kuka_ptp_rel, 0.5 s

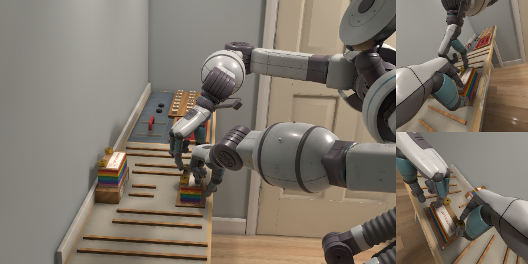R joints 126 26 -89 112 61 -67 57, 694 139 80, -1 4 -100, 82 57 2, 10, tips 24 37 154, 24 78 155, 9 55 87. L joints -25 102 52 122 115 -28 -28, 641 251 68, 13 -26 -96, -56 78 -29, 16, tips 22 -32 153, 23 -84 155, 9 -54 93. Torso joints 283. Base. Camera 616 1489 681, 3 -94 -35, -100 -5 4

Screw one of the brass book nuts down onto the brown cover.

R: GRIP(4.9)
R: SET_thumb({thumb_x -20.7, thumb_y 6.3, thumb_z -0.6})
R: SET_index({index_x 17.5, index_y -5.9, index_z -0.5})
L: GRIP(15.8)
